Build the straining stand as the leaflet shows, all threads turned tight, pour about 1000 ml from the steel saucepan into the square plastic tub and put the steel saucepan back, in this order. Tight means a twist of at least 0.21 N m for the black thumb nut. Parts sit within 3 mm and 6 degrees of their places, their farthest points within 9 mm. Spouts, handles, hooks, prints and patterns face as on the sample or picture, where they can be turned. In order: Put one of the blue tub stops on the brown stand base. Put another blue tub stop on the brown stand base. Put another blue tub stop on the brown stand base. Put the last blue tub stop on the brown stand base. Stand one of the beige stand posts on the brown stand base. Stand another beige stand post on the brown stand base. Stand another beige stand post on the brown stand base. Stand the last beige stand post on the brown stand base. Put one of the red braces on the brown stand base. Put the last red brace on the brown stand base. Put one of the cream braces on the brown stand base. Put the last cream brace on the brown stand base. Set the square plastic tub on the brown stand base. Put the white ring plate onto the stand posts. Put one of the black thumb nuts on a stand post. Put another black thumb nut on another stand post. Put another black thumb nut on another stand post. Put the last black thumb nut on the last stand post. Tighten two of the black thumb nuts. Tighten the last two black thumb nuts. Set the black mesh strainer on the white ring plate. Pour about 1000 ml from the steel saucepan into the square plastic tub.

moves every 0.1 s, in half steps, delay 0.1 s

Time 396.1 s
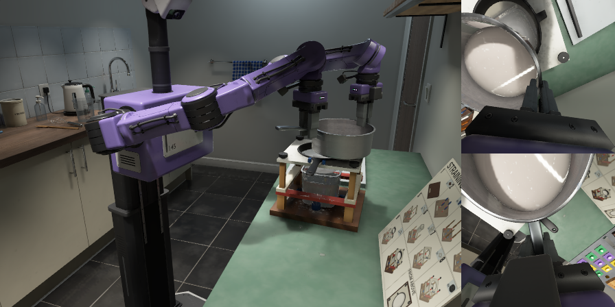C519 R556570495502600498548498412023e482542462 L606570522502600498588500547010e548531583

hold
hold
hold
hold
hold
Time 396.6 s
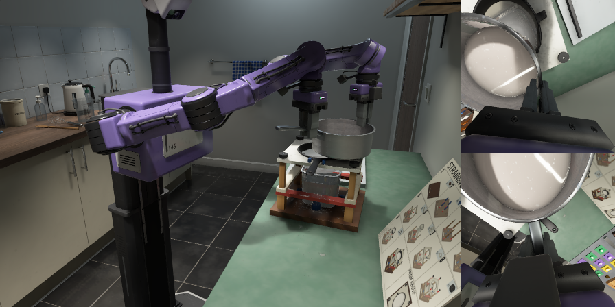C519 R556570495502600498548498412023e482542462 L606570522502600498588500547010e548531583

hold
hold
hold
hold
hold
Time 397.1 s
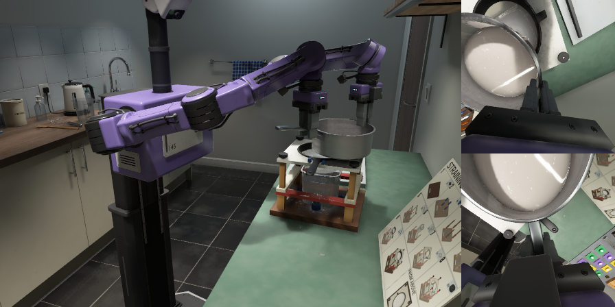C519 R556570495502600498548498412023e482542462 L606570522502600498588500547010e548531583

hold
hold
hold
R486492481500500500500 L488492490501498498500
R473486461500498500500 L472486473500496500500
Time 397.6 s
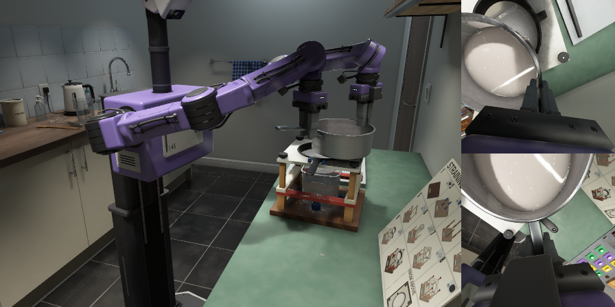C519 R556570495502600498548498412023e482542462 L606570522502600498588500547010e548531583

R452478426500496500500 L449478443501494498500e494488477
R435472401500494500500 L429472419501492498500
R425472388500494500500 L420472406501492498500
R424476389500494500500 L419478405500492500500
R428484394500494500500 L421484411500492500500
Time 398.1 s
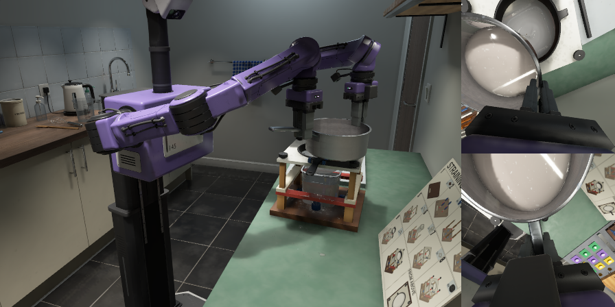C519 R548567482503600498552497415023e476541446 L596567511502600498586499551010e546528578

R430488398499494502500 L424490418498492499500e483486453
R432494399499494502500 L424496418498492499500
R430498398499494502500 L423500417498492499500
R430502398499494502500 L424504415501492498500
R430506398500494500500 L422508414501492498500
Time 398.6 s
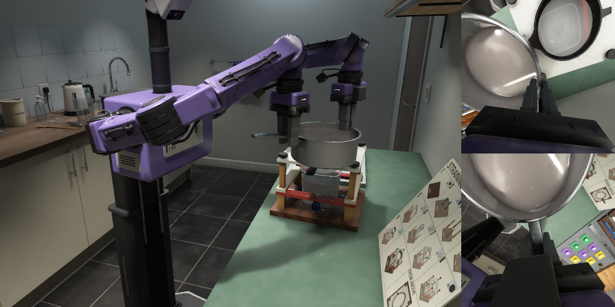C519 R534566461503600498558497418023e462541429 L581565493502600498582500557010e542524568

R432514399500494500500 L423516417501492498500e479500441
R432522402500494500500 L424524422500490500500e481506445
R436532407499494502500 L426536426500490500500e480510449
R440544412499494502500 L429546433500490500500
R443558418499494502500 L432560440500490500500
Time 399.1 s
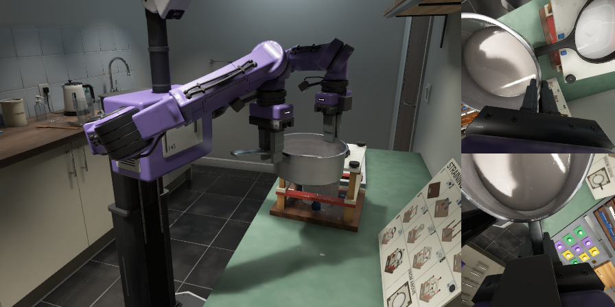C519 R522569442503600498563497422023e445544416 L567569477502600498579499561010e538524556

R448570426500492500500 L436570447500490500500
R453582436500492500500 L442584458500490500500
R458590447500492500500 L447592468500490500500e500526474
R464596456499492502500 L451598476500490500500e506532480
R467600462499492502500 L454604482500490500500
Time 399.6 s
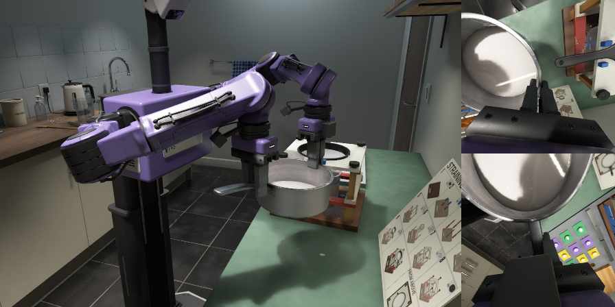C519 R512585426503600498569497427023e431554410 L553584464502600498574500568010e535527548

R471602467499494502500 L458606487500490500500
R473604471499494502500 L460606491500490500500
R477600476499494502500 L466602494500492500500
R481596481499494502500 L471598498501492498500e503536481
R485588486 L477590499
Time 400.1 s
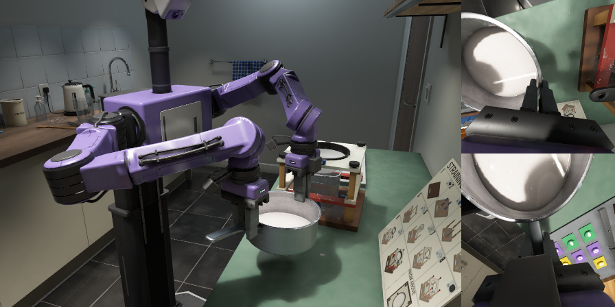C519 R506606419503600499573497432023e422563408 L545606460502600498569500573010e536534544

R489578491 L484580502500496500500
R493566493 L491568503
R495554497 L493556503
R497540498498502499500 L495542504
R497528498 L498530503
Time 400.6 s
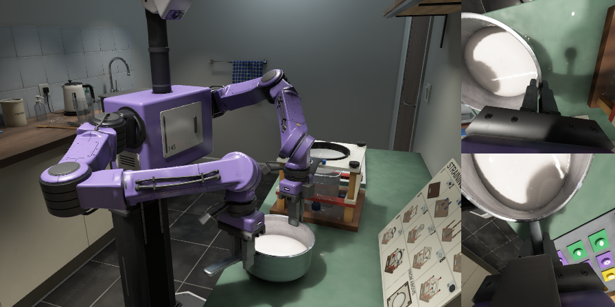C519 R504623417502600499575497434023e419569408 L542622459502600498567500575010e536540540

R498518499e499514502 L498518503
L500510504
R498504499
L500504504
hold
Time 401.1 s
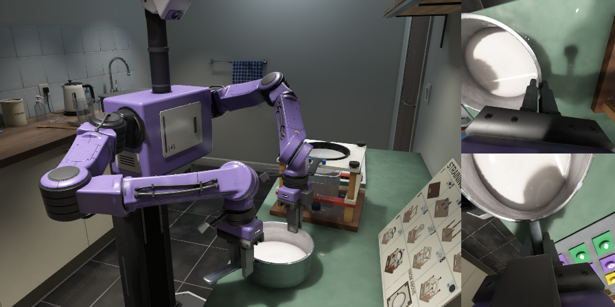C519 R504627417503600498575496434023e419571408 L542626459503600497567501574010e536542540

hold
L501498503
L500500500503500499518
hold
R501500498
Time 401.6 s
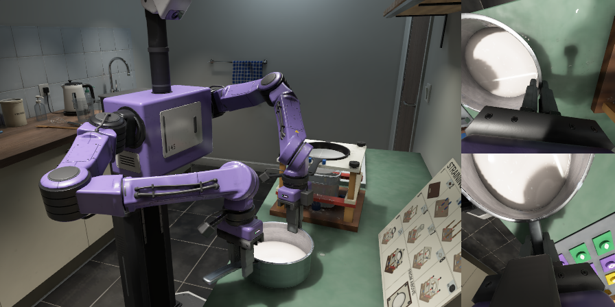C519 R504627417503600498575496434023e419571408 L542626459503600497567500574018e536542540

hold
L497498501
L496472500
L489442498e498472511
R503500502 L475410505e496450521
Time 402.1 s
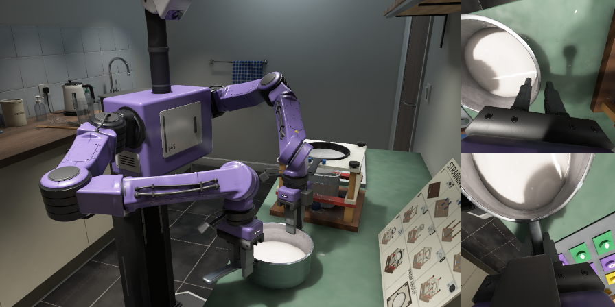C519 R504627417503600498575496434023e419571408 L542626460503600498567499574028e536542539

R508500505 L459394516e493436529
R513500513 L447386528e488422537
R520500520 L438384534e484420540
R523500527 L435384539e480422542
R527500532 L434386540e477428543
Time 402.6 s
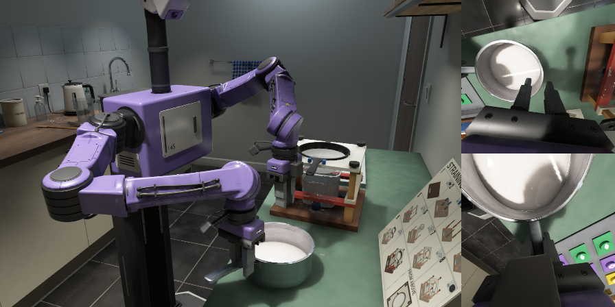C519 R505627418503600498574497433023e420571408 L534605462503600498567500574028e534529545

R527500532 L440396538
R527498532 L449412531
R522498526 L466442519
R516498520
L495492504
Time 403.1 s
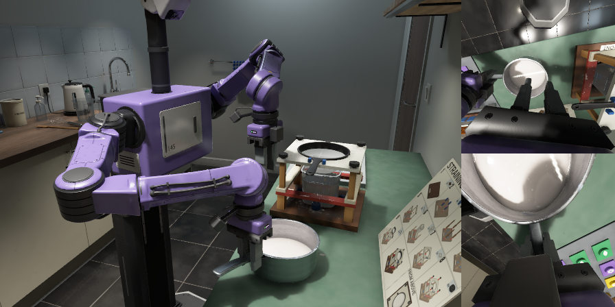C519 R510627423503600498574497433023e426572409 L522585469503600498567500574028e529516553

hold
hold
hold
R501498503500500500527
hold
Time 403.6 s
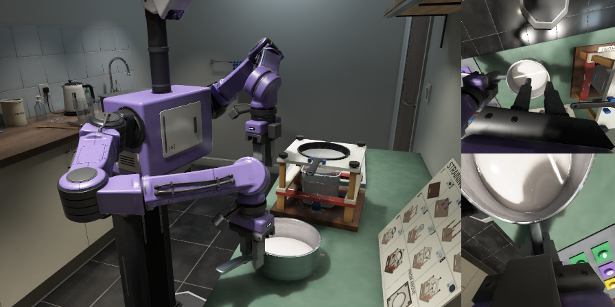C519 R511627424503600498575497433023e427572409 L521584469503600498567499574028e529516553

hold
hold
R500486500
R500458500
R494426501
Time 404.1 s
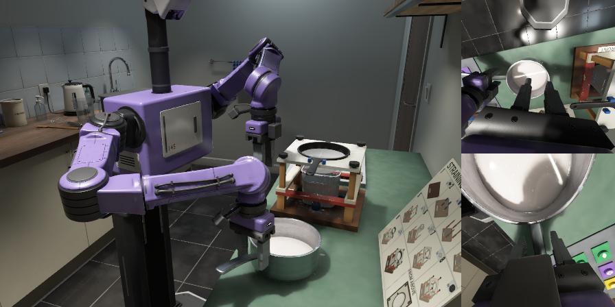C519 R511626425503600498575497433050e427572409 L521584469503600498567500574028e529516553

R483400504
R470386507
R459382509
R455390511
R457406511
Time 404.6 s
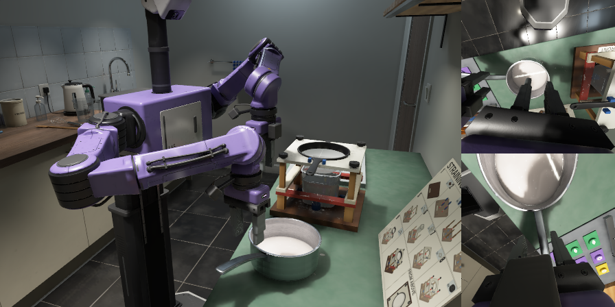C519 R507608425503600498575496434050e424564408 L521584469503600498567500574028e529516553

R467432507
R481462504
R492484502
hold
hold
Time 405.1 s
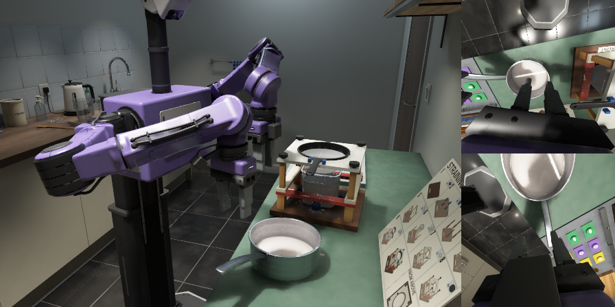C519 R501594427503600498575496433050e420558408 L521584469503600498567500574028e529516553

hold
hold
hold
hold
hold
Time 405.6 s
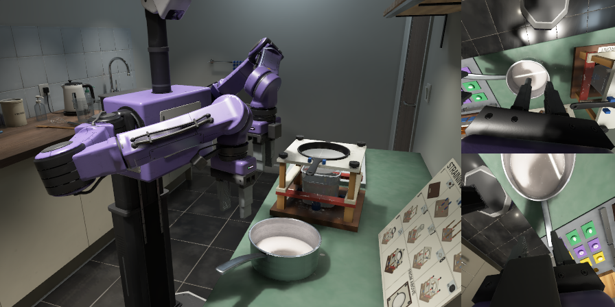C519 R501594427503600498575497433050e420558408 L521584469503600498567500574028e529516553

hold
hold
hold
hold
hold
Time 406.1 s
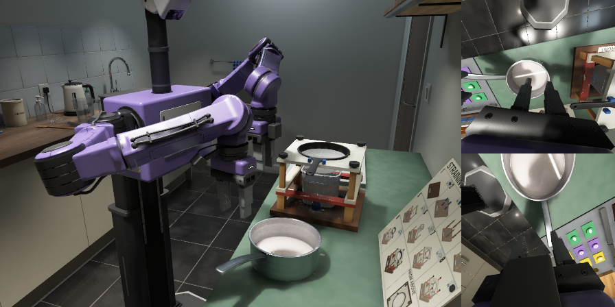C519 R501594427503600498575497433050e420558408 L521584469503600498567500574028e529516553

hold
hold
hold
hold
hold
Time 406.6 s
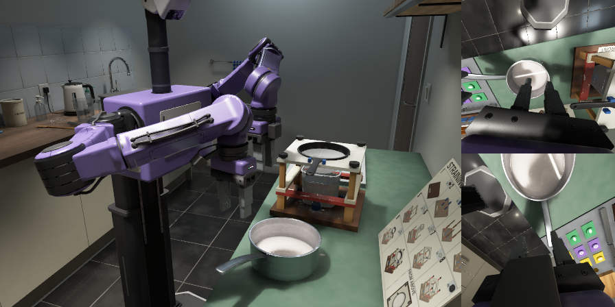C519 R501594427503600498575497433050e420558408 L521584469503600498567500574028e529516553

done
